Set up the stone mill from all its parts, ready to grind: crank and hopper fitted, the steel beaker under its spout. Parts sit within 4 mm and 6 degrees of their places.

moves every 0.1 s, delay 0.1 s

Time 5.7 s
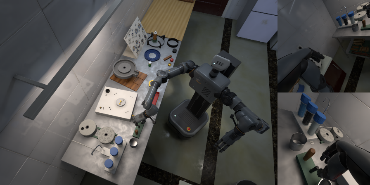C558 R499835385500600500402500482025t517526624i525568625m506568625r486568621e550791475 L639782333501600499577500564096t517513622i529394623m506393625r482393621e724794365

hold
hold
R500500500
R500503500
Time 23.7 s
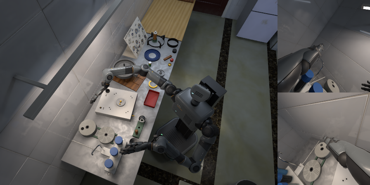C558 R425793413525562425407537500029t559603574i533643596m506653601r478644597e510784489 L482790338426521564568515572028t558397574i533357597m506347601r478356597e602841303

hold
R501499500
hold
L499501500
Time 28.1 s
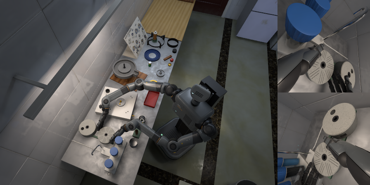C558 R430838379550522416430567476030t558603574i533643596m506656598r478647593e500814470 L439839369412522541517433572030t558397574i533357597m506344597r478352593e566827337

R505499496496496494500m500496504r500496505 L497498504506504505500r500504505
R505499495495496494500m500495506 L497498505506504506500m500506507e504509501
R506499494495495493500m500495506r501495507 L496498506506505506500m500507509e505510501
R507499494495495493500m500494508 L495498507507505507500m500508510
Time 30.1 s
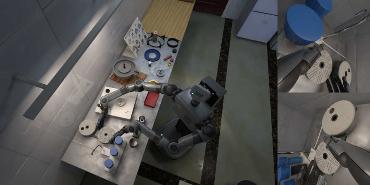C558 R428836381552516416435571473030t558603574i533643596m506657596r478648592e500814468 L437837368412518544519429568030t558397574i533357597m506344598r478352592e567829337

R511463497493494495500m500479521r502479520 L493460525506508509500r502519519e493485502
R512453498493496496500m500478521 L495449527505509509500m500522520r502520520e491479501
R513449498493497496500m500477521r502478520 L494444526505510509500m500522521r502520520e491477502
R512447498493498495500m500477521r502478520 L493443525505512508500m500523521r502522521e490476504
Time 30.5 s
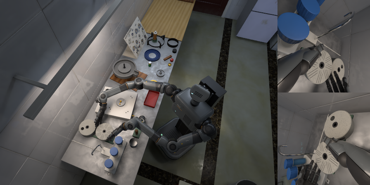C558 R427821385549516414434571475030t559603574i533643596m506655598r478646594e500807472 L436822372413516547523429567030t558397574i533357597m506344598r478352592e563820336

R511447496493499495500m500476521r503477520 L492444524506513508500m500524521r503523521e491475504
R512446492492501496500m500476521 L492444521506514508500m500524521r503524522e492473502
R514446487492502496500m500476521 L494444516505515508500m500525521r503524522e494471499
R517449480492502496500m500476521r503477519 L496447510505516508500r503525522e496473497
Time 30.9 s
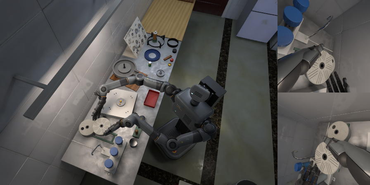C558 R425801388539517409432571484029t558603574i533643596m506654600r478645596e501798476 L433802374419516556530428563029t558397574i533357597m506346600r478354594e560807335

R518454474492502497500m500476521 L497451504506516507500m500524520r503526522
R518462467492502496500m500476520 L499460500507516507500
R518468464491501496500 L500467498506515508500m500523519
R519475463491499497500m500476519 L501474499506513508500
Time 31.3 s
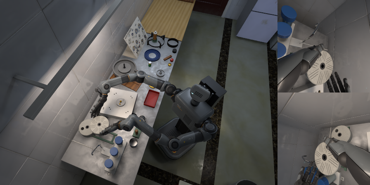C558 R426788382527517405430571493028t558603574i533643596m506652602r478643598e502792477 L434788366427516567538428559028t558397574i533357597m506348602r478355596e560798331

R519480464491498497500r502479518 L501478501507512507500r503525520
R518485469491497497500 L502483506507511507500
R517488474m500478518r502480517 L502486512
R515490479491494497500r502481516 L501489518507508506500m500522518r503525520
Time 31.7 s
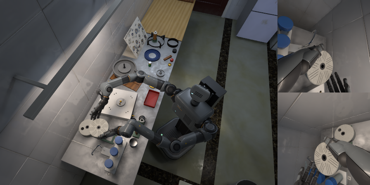C558 R428784375521517404429571496028t558603574i533643596m506651603r478643599e501790475 L435785358431516571541429556028t558397574i533357597m506348602r478356597e562795329

Rm500479517 Lm500521518
hold
Rm500480517 Lm500520517
Rr502481516
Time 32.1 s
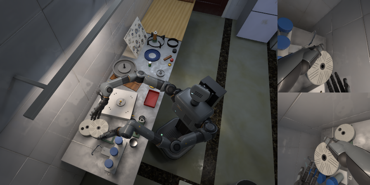C558 R428784375521516404430571497028t558603574i533643596m506652603r478643599e501790475 L434785358432516571542429556028t558397574i533357597m506348603r478356597e561795329

Rr502481515 Lm500520517
Rm500480517r502482515 B500500495
Lm500519516 B500500486
R514491484r502482515 B501500475
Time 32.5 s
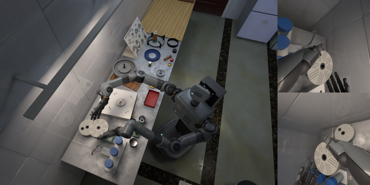C558 R427784377520516403430571498028t558603574i533643596m506652602r478643598e502790477 L434785360433516572542428555028t558397574i533357597m506348603r478356597e560795329

R513491487m500480517 L500491526 B501500465
Rr502483514 L500491527m500519516 B500500456
Lm500518516 B499500449
R513491485 L503490525m500518515 B499500441
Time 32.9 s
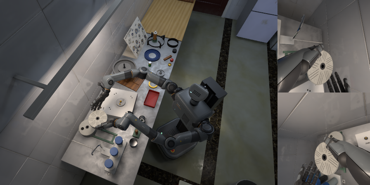C558 R424784402507516402430571506028t558603574i533643596m506653602r478644598e511790491 L428785384443516580549428550028t558397574i533357597m506348603r478356597e550795337

Rm500480517 B500500435
R511491484 L505490525m500518515 B500500429
Rr502483515 B499500425
R509492482491494500500m500480517 L507490523m500517515 B499500422
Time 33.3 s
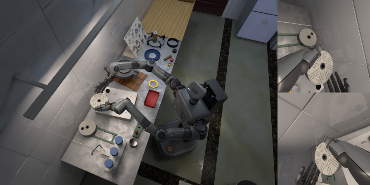C558 R426784443487516402432571521028t558603574i533643596m506653601r478644597e529790511 L426785424461516591558428538028t558397574i533357597m506348602r478356597e535795353

Rr502483515 B499500420
L511489521 B499500419
B499500420
Lm500516515 B499500422
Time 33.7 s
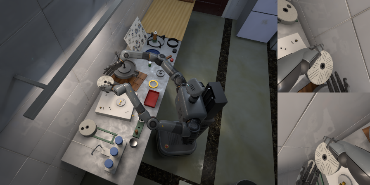C558 R439784488463516409439570537029t558603574i533643596m506653601r478644597e556790530 L435785470484516597566428523028t558397574i533357597m506348602r478356597e523795375

R503491479 B499500426
B499499430
Rr502483516 L515490515m500516514 B499499436
B499499442
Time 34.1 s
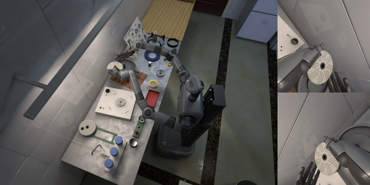C558 R459784525444516419449571549029t558603574i533643596m506653601r478645596e583790540 L451785508506516599569428508028t558397574i533357597m506348602r478356597e517795396

Rm500479518 B499499450
R496491477 L515491512 B499499458
B499499467
Rm500478519 Lm500515513 B499499477
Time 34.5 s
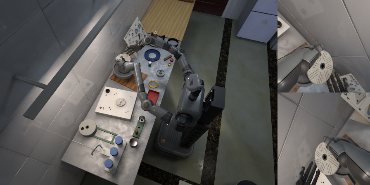C558 R476784545434516427456571555029t558603574i533643596m506654600r478645596e600790543 L466785529519516597570428499028t558397574i533357597m506348602r478356597e516795409

R494491478 L517490510 B499499487
R493491477 L516491509m500514513
Rr502482516 L516491509
Rm500477520
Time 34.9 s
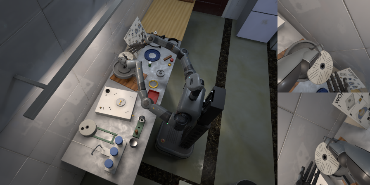C558 R479784547432516428457571556029t558603574i533643596m506654600r478645596e603790543 L468785532521516596570428497028t558397574i533357597m506348602r478356597e516795411

Lm500514513
Rr502482516
Rr502482516
hold
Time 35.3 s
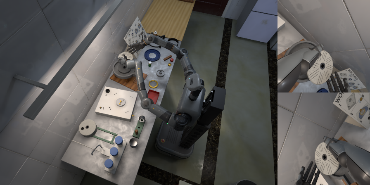C558 R479784547432516428457571556029t558603574i533643596m506653601r478644597e603790543 L468785532521516596570428497028t558397574i533357597m506348602r478356597e516795411

hold
R492491476 L515489509509507498500 B500500500
R489491472494495506500 L511489505509509498500
R484495467494497506500 L506494500509510498500m500513512
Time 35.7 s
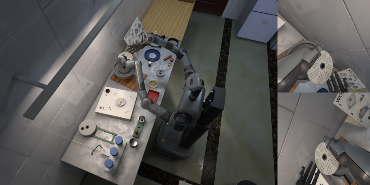C558 R477784546431516429458571557029t558603574i533643596m506653601r478644597e602790543 L467784531523516596570428496028t558397574i533357597m506348602r478356597e515795410

R482500464493498506500m500477520 L504500498509510497500
R485504467493497506500r502481516 L507504501509509497500
R490504474 L512504507
R494500479m500477519 L518498512509507498500
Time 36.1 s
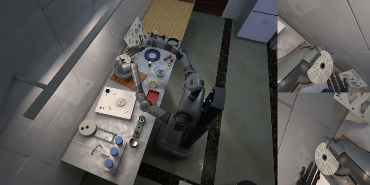C558 R473789540428516432460571559028t558603574i533643596m506652602r478643598e602791543 L462789526526516595569428493028t558397574i533357597m506347602r478356597e513798407

Rm500478518
Rr502483514
R494491478
Rm500479517
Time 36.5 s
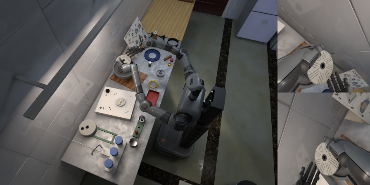C558 R473789541428516432460571559028t558603574i533643596m506652602r478643598e602791543 L462790526527516595569428493028t558397574i533357597m506347602r478356597e513799407

L519490512
L519490513
R495494480m500479517 L519492513
R496497480492494506500r502483515 L521494513508506498500
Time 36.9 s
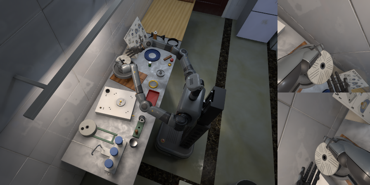C558 R473790541428516432460571559028t558603574i533643596m506652602r478643598e602791543 L462790526527516595569428493028t558397574i533357597m506347602r478356597e513799406

R497500480 L521497513507506498500m500513512r503526520
R496500480 L520499513
R495501481m500479517r502483515 L519501513m500512512
R495503481 L519503512
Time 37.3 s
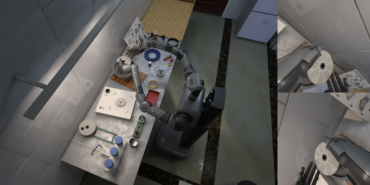C558 R474794541428515432461572558028t558603574i533643596m506653601r478644597e603792544 L463794526526518595570429494028t558397574i533357597m506348602r478356597e513801406

R495505480 L518504512
R495506481m500479518r502484515 L518505511
R495506482 L518507511r503526521
R495506482 L518506511
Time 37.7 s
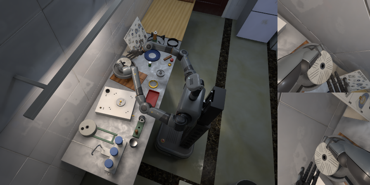C558 R474800541428515432461572557028t558603574i533643596m506653601r478644597e604795544 L463800526527517595570429493028t558397574i533357597m506348602r478356597e513805405

R495506482 L517506511m500512511
R496507482m500479518 L517506510
R496506483 L517506510
R496505483494494506500 L517504510m500511510
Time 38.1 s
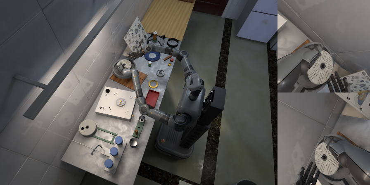C558 R474807541428514432460572557028t558603574i533643596m506652602r478644598e605798544 L463807526527517595570429493028t558397574i533357597m506348603r478356598e513809404

R495501483r502484514 L517501511r503525519
R495499482m500480517 Lm500510510
Rm500481517r502485513 L516496512r503524519
Rm500482516r502486512 Lm500509509r503523518
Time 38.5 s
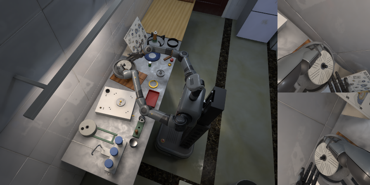C558 R475808541428514432459571558027t558603574i533643596m506651603r478642599e606799544 L463808525527517595571430493028t558397574i533357597m506349603r478357599e513811403

hold
R494497483495495504500r502487511 L514496511505505497500m500509508r503522517
R494498485498497502500r502488511 L513497510502503499500m500508508
R494499488502499499500 L510498507498500503500
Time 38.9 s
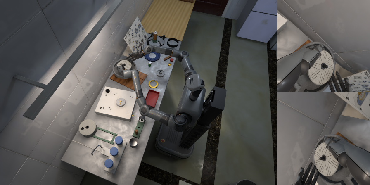C558 R474809541428517433460569560027t558603574i533643596m506650605r479641601e606798544 L463809526526521594572431495027t558397574i533357597m506350604r478359600e513810404

R496499492507501496500m500482514 L507498503494498506500m500506506r502520515e500491502
R498494496508502496500r501490508 L504493499494497506500m500505505r502519514
R501486499506502497500m500488509 L501485496495497504500m500499499r502514510
R502475500503501499500m500492505r500497502 L500476496497499503500m500493493r501507505
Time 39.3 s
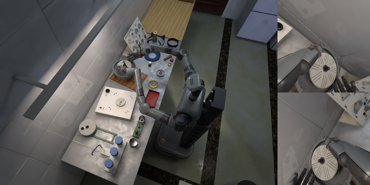C558 R474807542426531440469563571021t558603574i533643596m506638615r480630610e604792544 L463807524518534592578438508024t558397574i533357597m506356610r480374613e513805405

R502463501501500500500m500498502r500505496 L500466496499500501500r500500501
R500461497501499500500m500512491r499509493 L501462496500498500500m500494494r499488492
R494469486503497500500m500515488r499509492 L504462496499494500500m500497497r498484487
R489478477506495500500m500513489r499509491 L504462496497489500500r498485486
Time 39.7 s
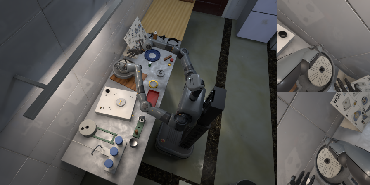C558 R473793539427533440468561572024t558603574i533643596m506644611r479637604e601787543 L464792523513536592579439513028t558397574i533357597m506347602r479366608e513797406

R489483474508493500500m500507492r499507493 L502460495495484500500m500500499
R493481478508492500500m500505494 L500461495495483500500r499494494
R499473486508493500500 L497464496495485501500
R503471493506495500500 L495472497496489500500
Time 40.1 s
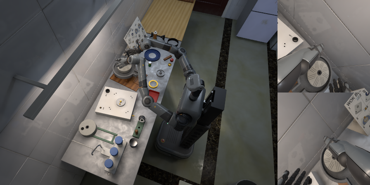C558 R471784530434540437460552575028t558603574i533643596m506652602r478645597e595784541 L463775521491543590573441535028t558397574i533357597m506348601r478356597e519783413

R504477498504497500500 L496481498497493500500
R502486500502498500500 L496490498499496500500
hold
R500499500
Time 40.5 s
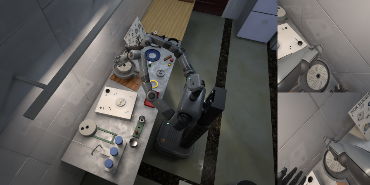C558 R472777530436543436457549576028t558603574i533643596m506653601r478645597e594782540 L461770520485545588570442541028t558397574i533357597m506347601r478355597e523777417

L500499500
L501499500
hold
hold
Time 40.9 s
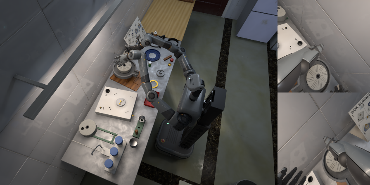C558 R472777530436543436457549576028t558603574i533643596m506653601r478645597e594782540 L461770520485545588570442541028t558397574i533357597m506347601r478355597e523777417

B496500506
B489500517
B482500529
R501497495 L502497495 B475499539
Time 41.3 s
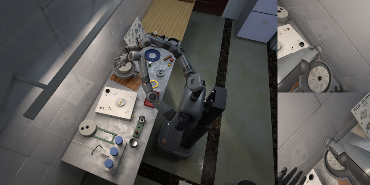C558 R470778522439543433454550573028t558603574i533643596m506653601r478645597e592782537 L460771512481545587568442544028t558397574i533357597m506347601r478356597e527777411

B468499548
L500499497500499500500 B462498556
R501498499 L501499499 B458498563
B455497570
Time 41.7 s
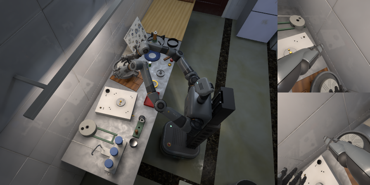C558 R469777490452543424442550565028t558603574i533643596m506653601r478645597e586782527 L461770478466545583559442556028t558397574i533357597m506347601r478356597e544777392

R501499499 B452497573
L500499498 B451497576
B451497576
B452496575
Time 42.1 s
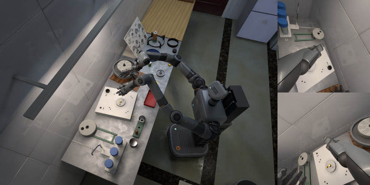C558 R476777448470543415429549550028t558603574i533643596m506653601r478645597e581782511 L471770434448545573545442568028t558397574i533357597m506347601r478356597e572777370

B454497571
B457497564
L500500502 B462498557
B467498549
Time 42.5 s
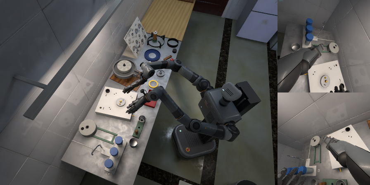C558 R491777414488543410420549534028t558603574i533643596m506653601r478645597e580782497 L488770399434545560530442576028t557397574i533357597m506347601r478356597e600777357

L499501502 B474499539
R499501501 B481499529
R498501502 L498501502 B488499519
R498501502 B496499509
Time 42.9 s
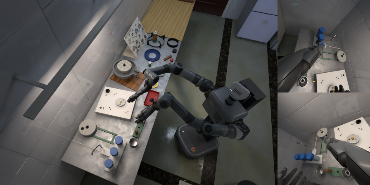C558 R500777400497543410417549526028t558603574i533643596m506653601r478645597e581782491 L499770385429545554523442578028t557397574i533357597m506347601r478356597e614777353

R498501502 L498501502 B504499509
B513500521
R498502498 L498502498 B521500540
B528501555
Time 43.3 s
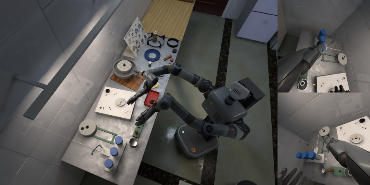C558 R496777391501542409416549522028t558603574i533643596m506653601r478645597e573782484 L496770376426545550519442579028t558397574i533357597m506347601r478356597e612777349

R499501492 L498502492 B534502566
L500500495 B540503573
B542503576
B542503575
